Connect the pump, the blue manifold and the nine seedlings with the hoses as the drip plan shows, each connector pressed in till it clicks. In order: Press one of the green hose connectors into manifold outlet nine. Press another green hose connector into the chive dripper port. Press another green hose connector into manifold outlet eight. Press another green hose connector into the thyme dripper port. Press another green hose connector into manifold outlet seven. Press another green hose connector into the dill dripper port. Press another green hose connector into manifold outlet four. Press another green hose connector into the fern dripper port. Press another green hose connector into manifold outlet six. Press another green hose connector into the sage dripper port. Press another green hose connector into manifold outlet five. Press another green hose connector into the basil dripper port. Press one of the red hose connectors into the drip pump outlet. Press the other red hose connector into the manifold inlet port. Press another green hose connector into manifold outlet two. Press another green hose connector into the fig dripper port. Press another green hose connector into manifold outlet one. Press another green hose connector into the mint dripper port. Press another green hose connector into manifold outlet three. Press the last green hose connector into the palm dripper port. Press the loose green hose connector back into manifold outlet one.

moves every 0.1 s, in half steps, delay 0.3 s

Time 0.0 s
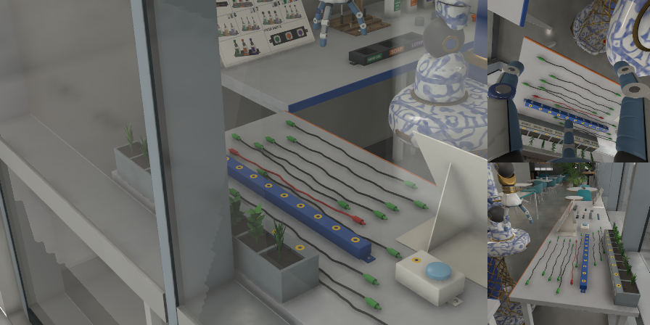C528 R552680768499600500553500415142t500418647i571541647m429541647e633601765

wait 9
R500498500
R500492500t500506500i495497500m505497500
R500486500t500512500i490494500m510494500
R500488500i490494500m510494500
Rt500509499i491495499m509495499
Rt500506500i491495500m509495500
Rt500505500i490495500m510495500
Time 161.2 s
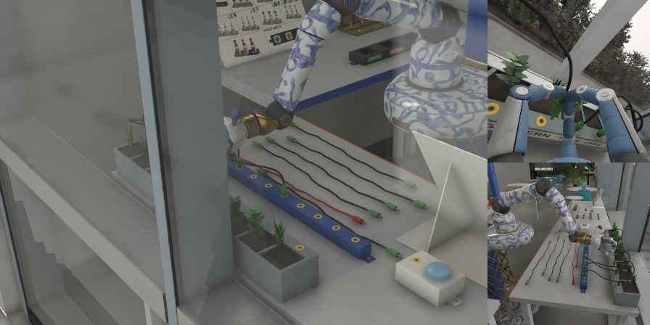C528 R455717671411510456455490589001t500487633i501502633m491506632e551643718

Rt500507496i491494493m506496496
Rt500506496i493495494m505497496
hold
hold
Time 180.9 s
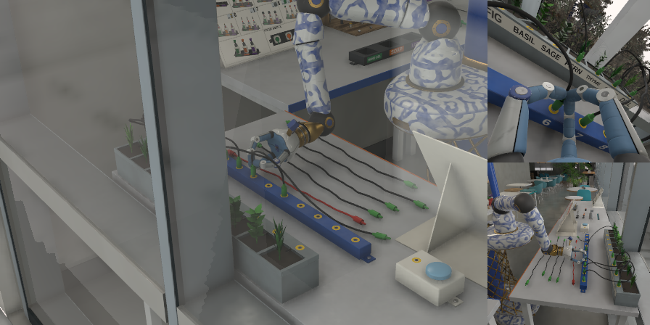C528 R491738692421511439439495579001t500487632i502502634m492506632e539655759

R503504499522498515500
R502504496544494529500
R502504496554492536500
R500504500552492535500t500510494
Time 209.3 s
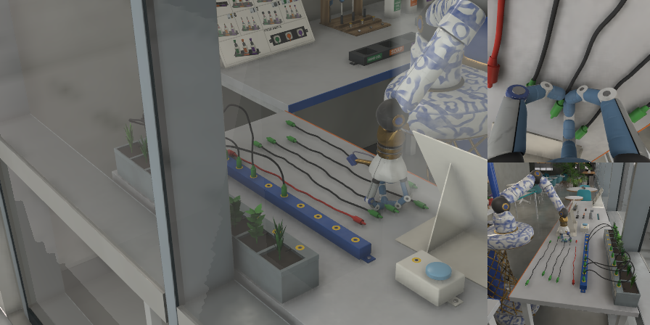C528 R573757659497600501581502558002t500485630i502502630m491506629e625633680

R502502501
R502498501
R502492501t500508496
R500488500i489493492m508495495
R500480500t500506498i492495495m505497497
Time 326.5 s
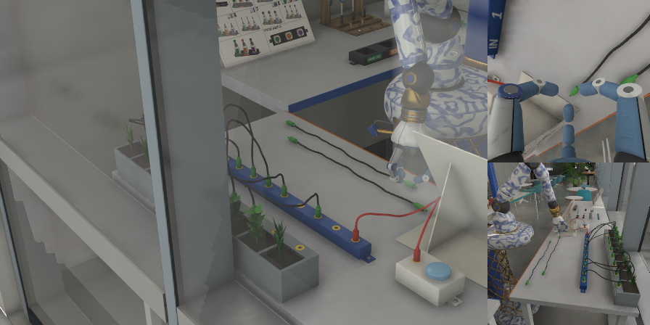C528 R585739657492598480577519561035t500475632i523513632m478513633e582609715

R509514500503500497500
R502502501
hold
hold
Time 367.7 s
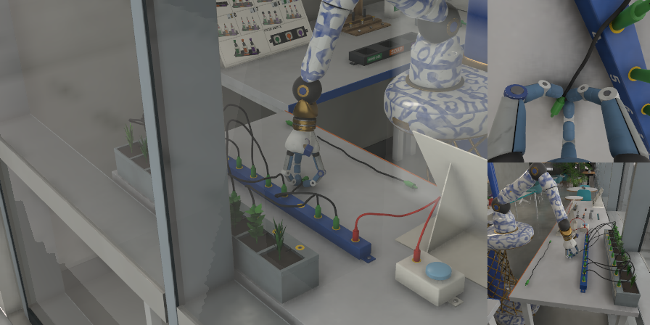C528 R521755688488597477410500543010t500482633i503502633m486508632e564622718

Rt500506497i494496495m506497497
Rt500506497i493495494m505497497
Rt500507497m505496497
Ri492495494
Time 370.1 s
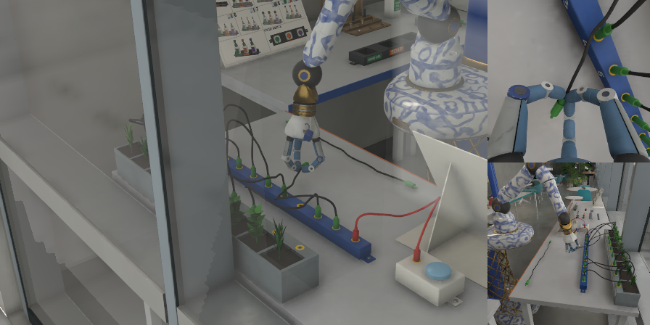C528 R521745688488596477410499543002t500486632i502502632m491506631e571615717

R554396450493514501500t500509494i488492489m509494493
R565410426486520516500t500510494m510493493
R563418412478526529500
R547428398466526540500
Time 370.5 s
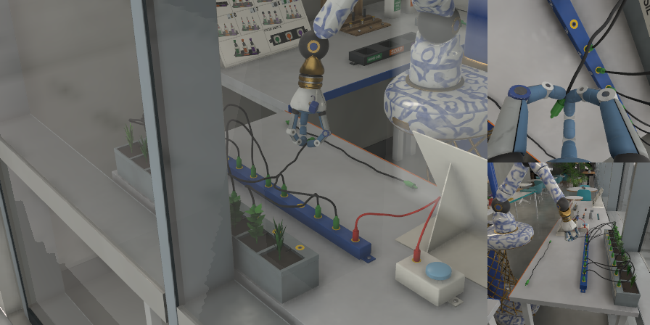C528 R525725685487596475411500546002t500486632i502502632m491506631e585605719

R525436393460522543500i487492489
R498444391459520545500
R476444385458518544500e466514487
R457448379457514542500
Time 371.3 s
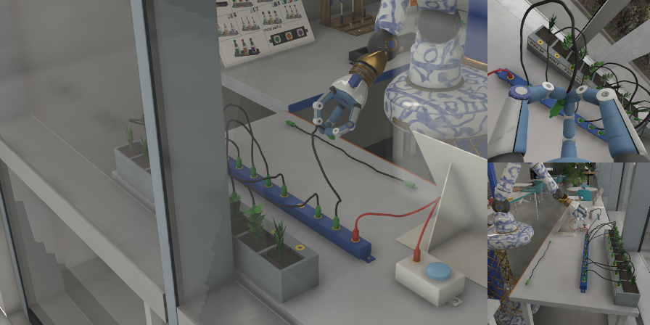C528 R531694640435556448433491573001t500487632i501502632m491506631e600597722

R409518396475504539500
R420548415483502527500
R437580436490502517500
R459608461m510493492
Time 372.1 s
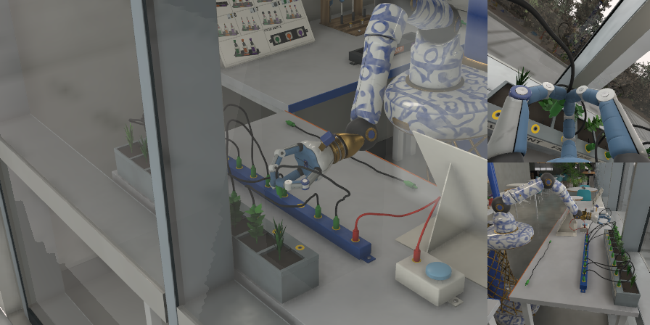C528 R503707605418510443442490581001t500487632i501502633m491506631e580637690

R497516503t500507496i491493492m507495495
hold
hold
hold
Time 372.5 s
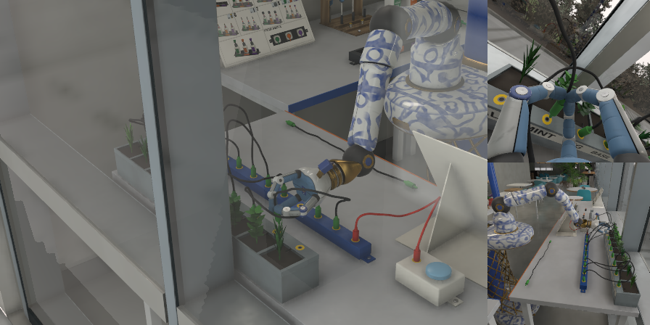C528 R502719604418510443442490581001t500487632i501502633m491506631e577650686

hold
hold
hold
hold
R500508500499500497500
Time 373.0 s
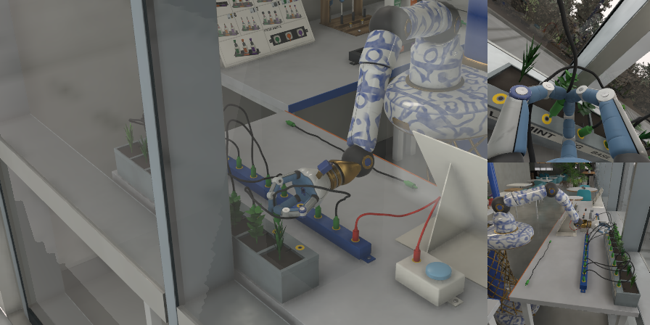C528 R502720605419510443442490581001t500487632i501502633m491506632e576650686

R500518500496502494500
R496520498
R494514499
R491512500
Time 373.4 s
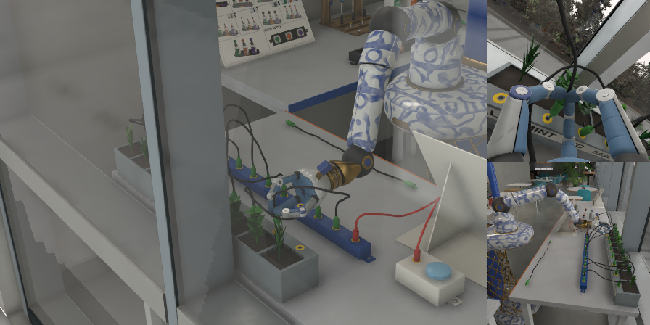C528 R501720605419510443442490581001t500487632i501502633m491506632e576651686

R491512500
R492512498
R496510500i490493491m508495494
R501508503t500509495i489492490m509494493
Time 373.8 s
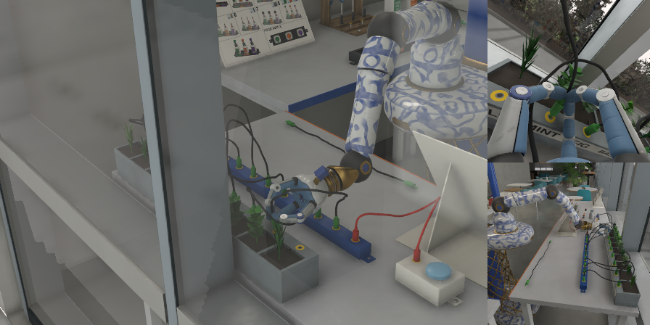C528 R500724604418511443443493582001t500487632i501502633m491506632e575654686

R506508505t500509494i488492489m510494492
R515508507t500510494i487491488m511493492
R517508506
R515508505
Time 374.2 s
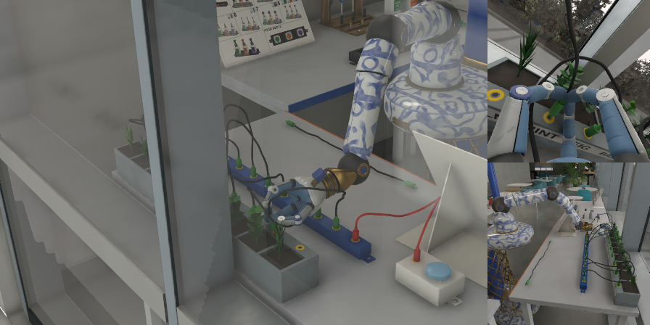C528 R499725604418511443443493582001t500487632i501502633m491506632e575655686

R509506504
hold
Rm511493491
hold
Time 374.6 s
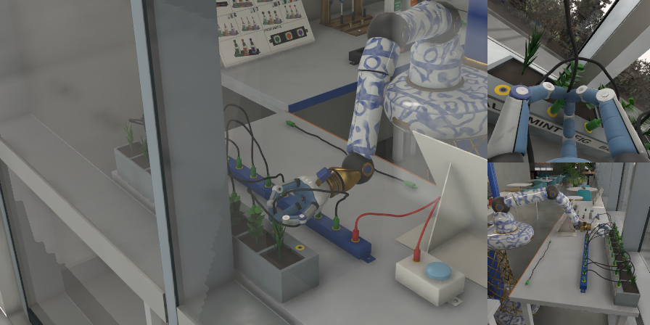C528 R502725605418511443443493582001t500487632i501502633m491506632e575654686

hold
hold
hold
R504504502520496514500
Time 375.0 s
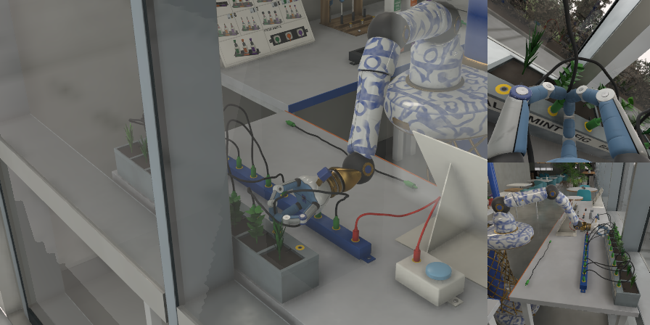C528 R502725606418511443443493582001t500487632i501502633m491506632e576654686

R504504500543494526500
R504506500553492533500e533496482
R504506500552492531500
R504506502533496520500i487491488
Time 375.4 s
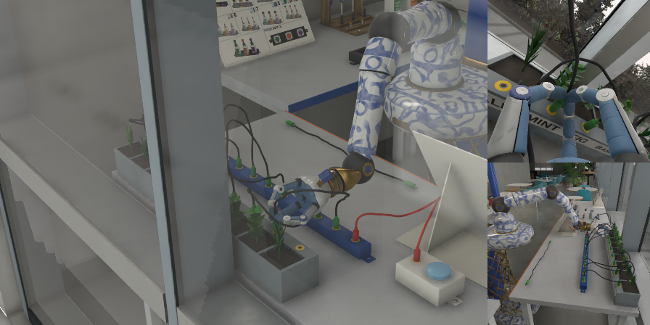C528 R502725606418511443442482580001t500487633i501502633m491506632e576654685

hold
R499506502504500502500
hold
hold
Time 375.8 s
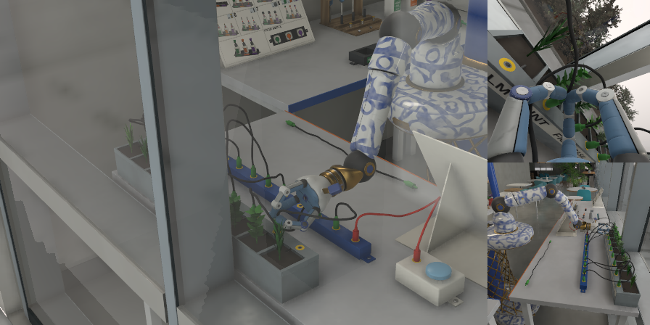C528 R503725605419513443445451568000t500488633i501502633m492505632e582653682

R500506504
hold
hold
hold
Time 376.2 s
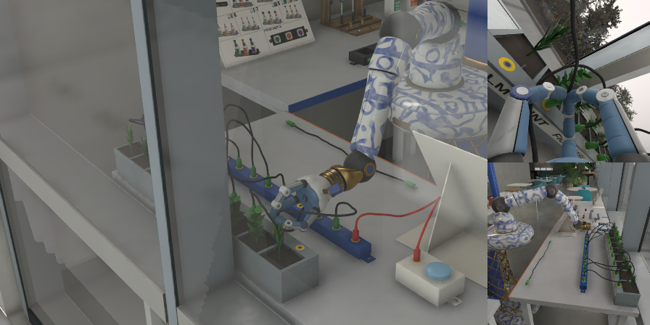C528 R503725605419513443445451568000t500488633i501502633m492505632e582653682

Rt500510493
hold
hold
hold
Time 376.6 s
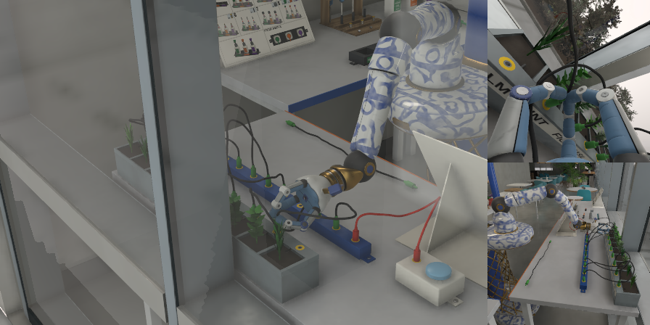C528 R503725605419513443445451568000t500488633i501502633m492505632e582653682

Rt500515489i481488480m516490484
R497504501t500520484i476484471m522487476
R497508501i476484470m522487475
R498512504t500520483m522487475
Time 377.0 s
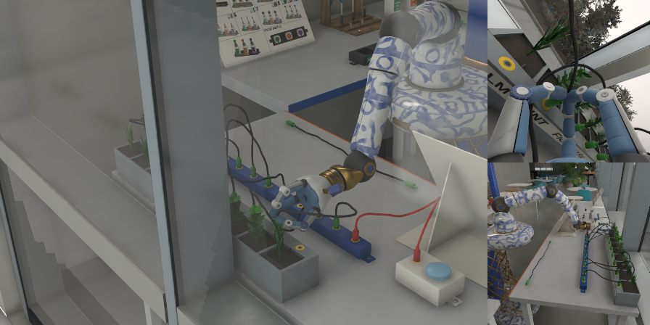C528 R503725605419513443445451568000t500488633i501502633m492505632e582653682

R500518504m522487475
R500522504
R499526502
R499526502m523486475
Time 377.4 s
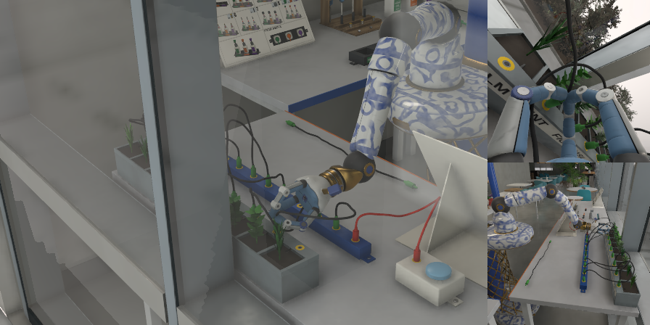C528 R503725605419512443445451568000t500489632i500502632m493505632e582653682

Rt500520484
hold
Rm523486474
hold
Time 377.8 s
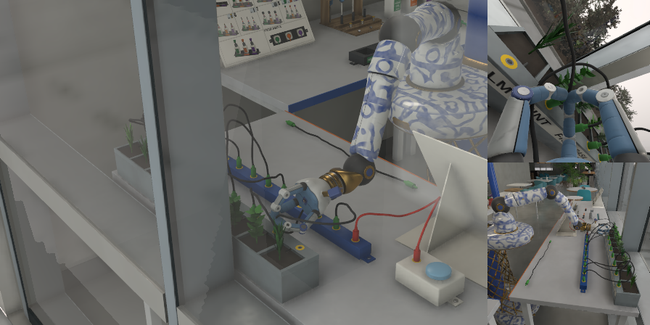C528 R503727605419512443445451568000t500490632i500503633m493505632e581655682

hold
R498510504t500514489i484488480m517489482
R498502504t500507495i496495492m508494493
R498496504t500495499i512504499m495502499
R498492504t500488501i519508499m489505500
Rt500482501i526511499m484506501
Rt500483501i525510500m487506502
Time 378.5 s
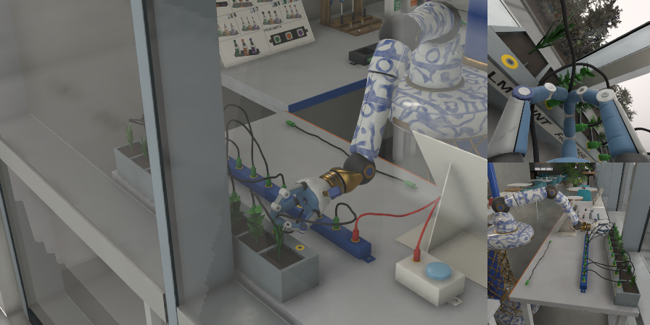C528 R503727605419513443445451568000t500490633i500503633m493505632e582654682

Rt500488499i510505501
Rt500493498i500501501
Rt500498499i496498501
hold
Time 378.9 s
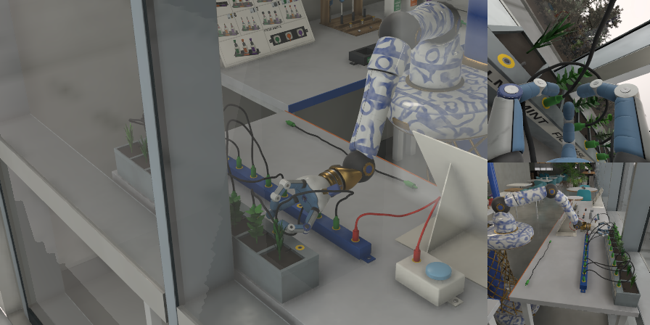C528 R502726606419513443445451567028t500476633i519511631m482510632e582653683

Rt500502500
Rt500504500i499500500
Rt500505500
Rt500505501
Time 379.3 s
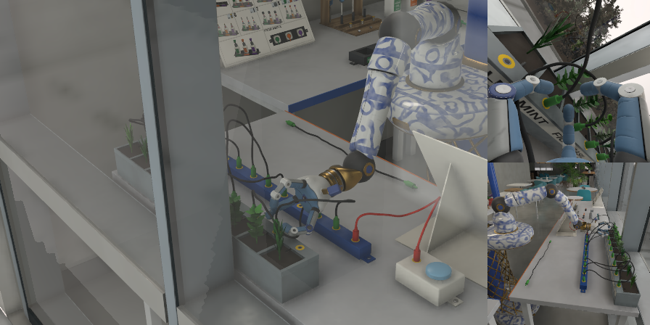C528 R502726605419513443445450567041t500467632i523513632m477513633e582653683

hold
hold
Rt500501500
hold
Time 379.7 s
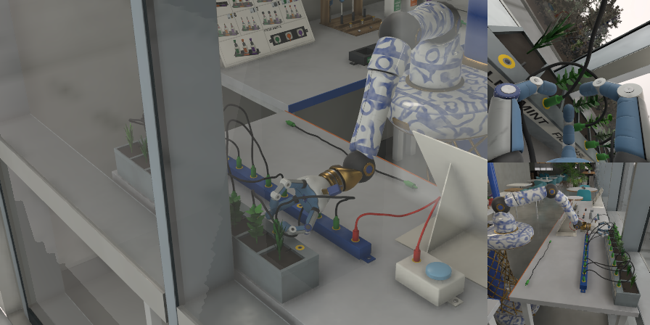C528 R502726605419513443445450567037t500472632i523513632m477513633e582653682

hold
R510494507
R523490517
R542486528
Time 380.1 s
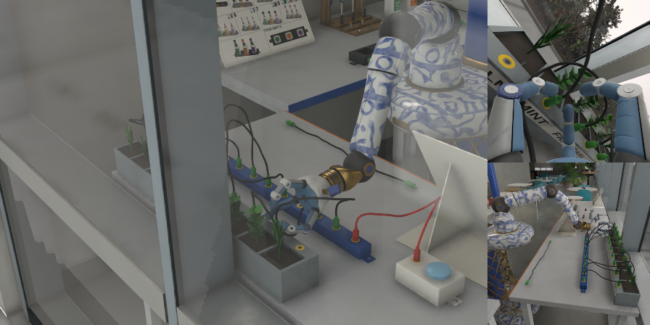C528 R502726605419513443445450567036t500474633i523513632m477513633e582653682

R557486539
R572484549
R583484558
R598482569e545446503
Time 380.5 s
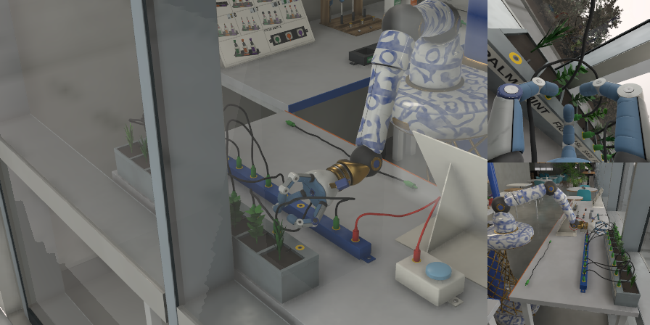C528 R509724610419513443445450567036t500474633i523513632m477513633e583649683

R603474574
R570430559
R532396541495502497500
R529428542475504482500
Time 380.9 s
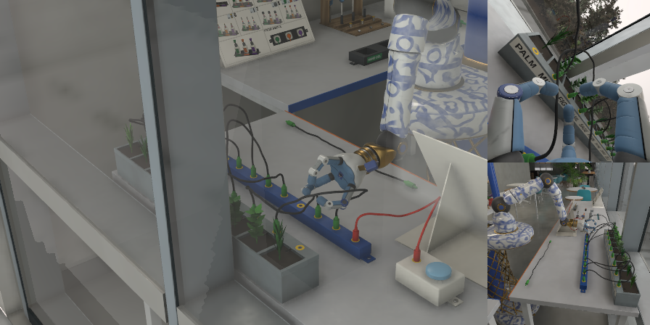C528 R527720622419513443444450567036t500474633i522513632m477513633e590637684

R546488552455504468500
R560530552441506457500
R565544545436508448500
R567544542442512440500
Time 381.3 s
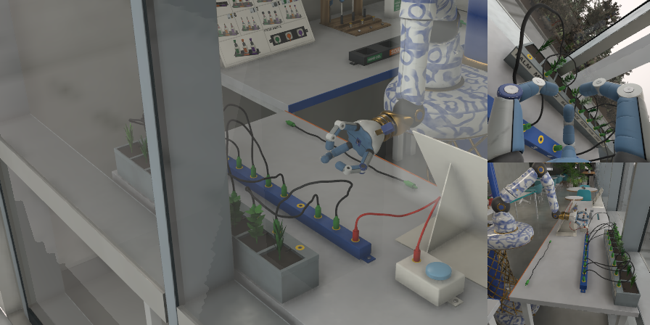C528 R537706633420514442442463572036t500474633i522513632m477513633e596621692

R567538542454516433500
R565532541468520426500
R563528540479524422500
R559528538486530421500
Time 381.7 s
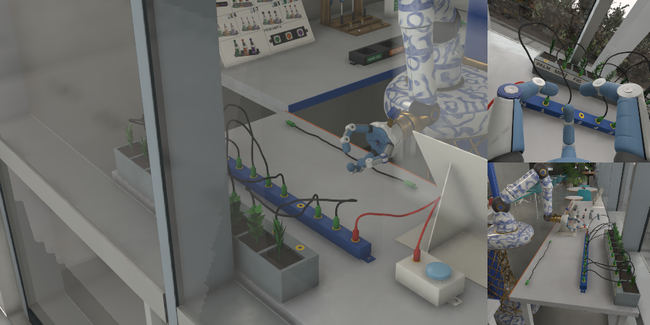C528 R550715642422520441444518580036t500474633i522513632m477513633e591622693

R558528538490534421500
R556526541496540423500
R553528547500546428500
R553530553506552430500
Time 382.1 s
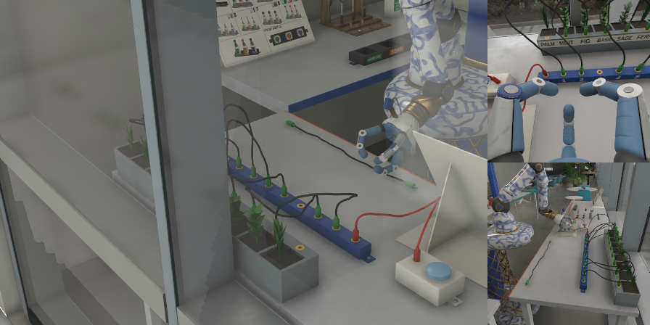C528 R563721650431551449479553582036t500474633i522513632m477513633e589614703

R553534557510558434500
R551538561517560440500
R549546560524560443500
R547556559534554450500
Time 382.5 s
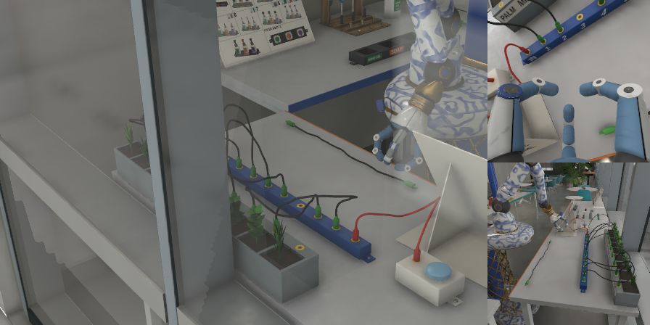C528 R573727660448578466527553581036t500474633i522513632m477513633e589605713

R547562557540544457500
R536556545532526469500
R524544529517512482500
R512524517
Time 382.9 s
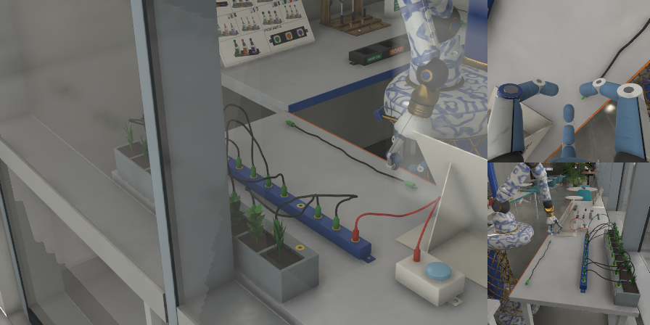C528 R584737673474597497572522565036t500474633i522513632m477513633e585607715

hold
hold
hold
R504522524m501499500
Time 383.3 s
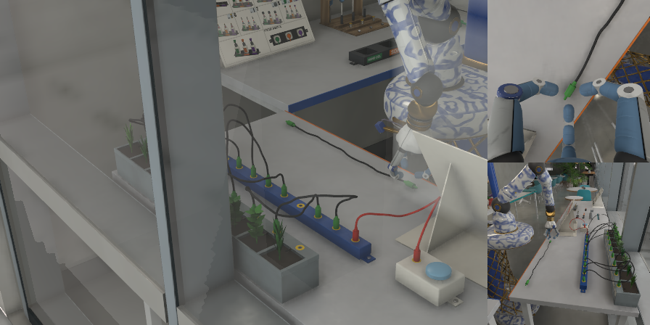C528 R590747681489599513582501558036t500474633i522513632m477513633e577615710

R507542547501502498500t500503499i496498499m504497498
R504544539t500502500i499499500m502499500
R501536516i498499499m502499499
R501528503t500504498i495497497m505497497e493524481
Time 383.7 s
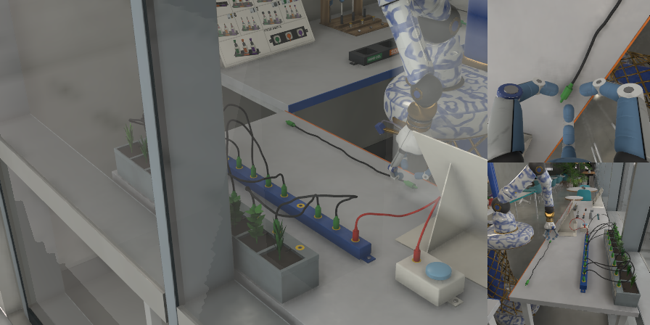C528 R590748683489599513582501558036t500474633i522513632m477513633e577616710

R500520500t500503500i497498500m504498500e494520489
R498512499t500504501i497498502e497512492
R496508498t500502502i498499502
Rt500502502i497498501m500499504
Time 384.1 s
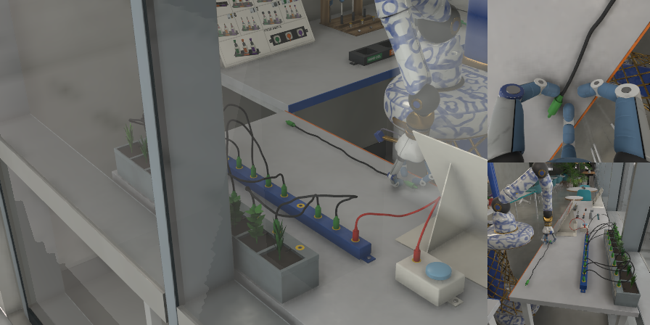C528 R591757687490599514582500557026t500478631i519511631m483510629e576620706

R496508500t500502501i496497500
R494508499t500502501i496497500m500499504
Rt500503501i496498500m500499503
R496508500i496498500m500499504
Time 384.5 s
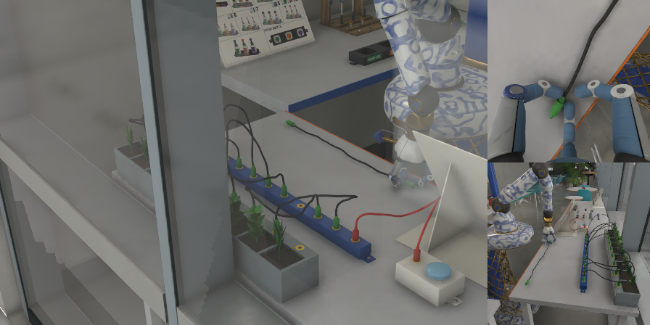C528 R591757687490599513582500557019t500482631i516509633m487509629e575621706

R496508500t500503501i496498500m500498503
R496508500t500497501i496498500m495501503
R496508500i496498500m495501503
Ri496497500
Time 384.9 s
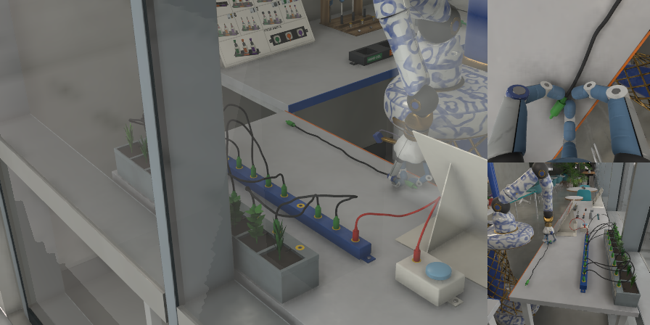C528 R590757687490599513582500557011t500485631i511506632m489508629e575621706

Rt500498502i496498501
Ri497498501
Ri497498501
Ri497498501
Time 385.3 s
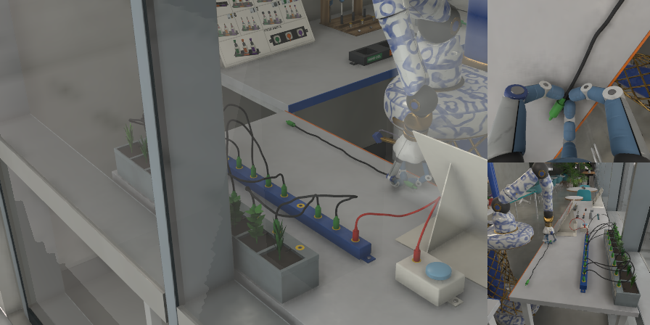C528 R590757687491599513582500557009t500484631i507504632m489508629e575621706

Ri497498501
Ri497498501
Ri497498501
R499506497t500500501i499499500m498500503
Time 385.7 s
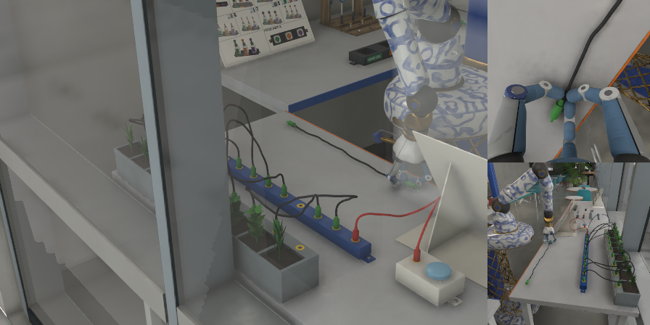C528 R590757687490599513582500557007t500484631i504503632m489508629e575621706

R499502497t500504499i495497496m502497500
R499498497t500508496i491495492m507495496
R498494499t500509495i489493490m509494494
R498484499t500509495m508495495
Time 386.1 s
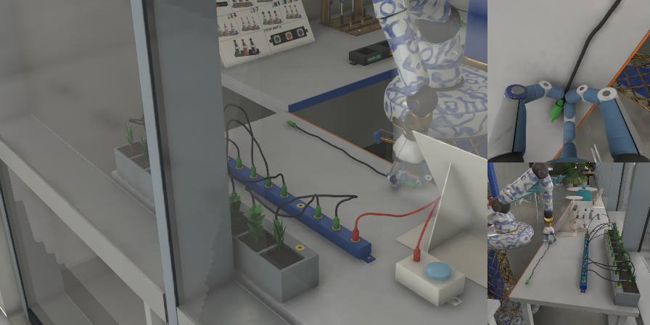C528 R590757687490599514582500557006t500484631i503502632m488508630e575621706

R500474500i488493490
R496466498t500509495
R493460497500496500500i488492490m507495495
R473444487501478498500t500509495m508495495
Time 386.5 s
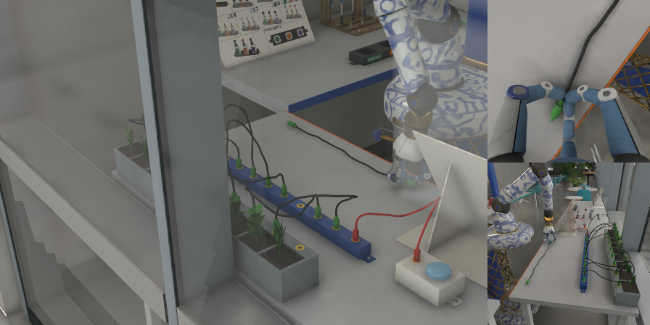C528 R590755687490599514582500557003t500486631i502502631m491506629e575620707

R448426474503454495500
R430422465498434499500i487492489
R424430465490422508500t500510494
R422438464484420521500
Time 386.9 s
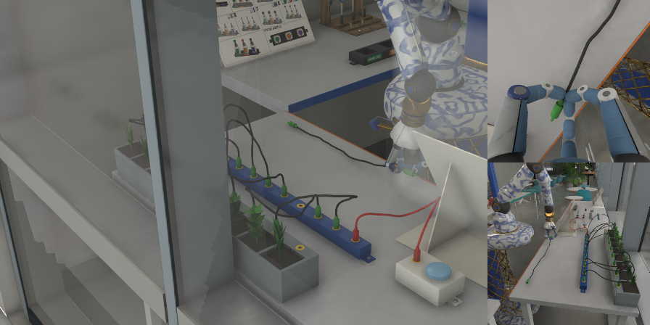C528 R587746685490599513579500562002t500486632i502502632m491506630e576614714

R422444464480424533500m508494493e536458545
R421448461480430544500i487491489m509494493e543462531
R419448460481432551500e539470520
R419448460487436556500e523482513
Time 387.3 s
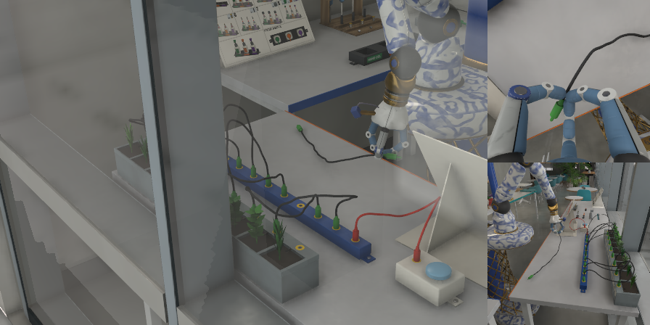C528 R570730677477597497531510594002t500486632i502502632m491506630e576606728

R419450460494440561500
R418450458498444567500
R419448456500450572500
R417442455497460578500
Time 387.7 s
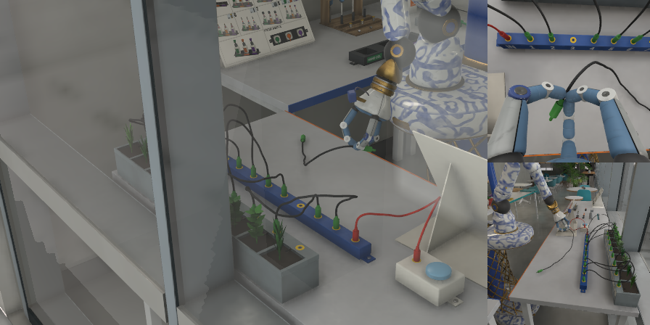C528 R554720670455585474485522596002t500486633i502502632m491506631e583600733

R414438453489470581500
R414446453479482574500
R417466455471494562500t500501500i500499500m499501502
R441522466477498540500m502499502
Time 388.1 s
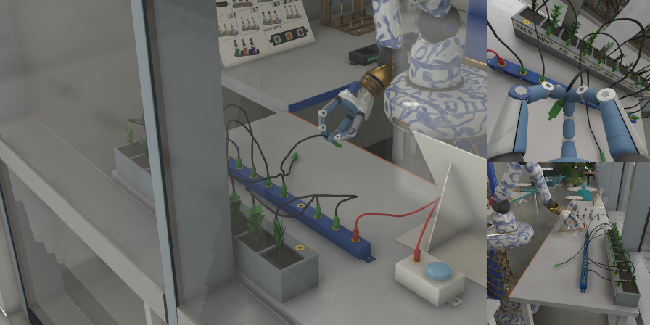C528 R536708661432557454446503584002t500486633i501502632m491505631e579603731

R469590481486500520500t500501500
R488630492m504498500
R495642496m505497499
R501616498m505497499
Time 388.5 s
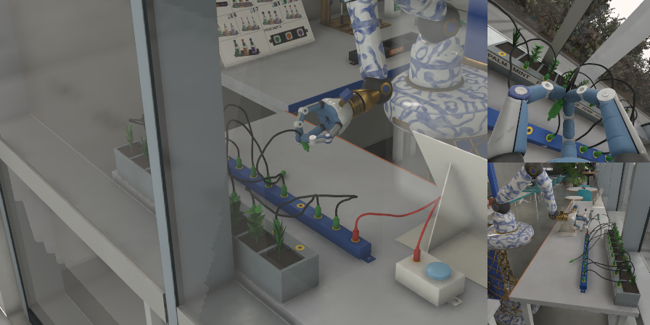C528 R519704651419516444442489581003t500486633i502502633m490506633e565617723

R502582501m505497499
R502544501t500505498i494497496m505497496
Rt500507496i491495493m508496493
Ri492496494m507496494
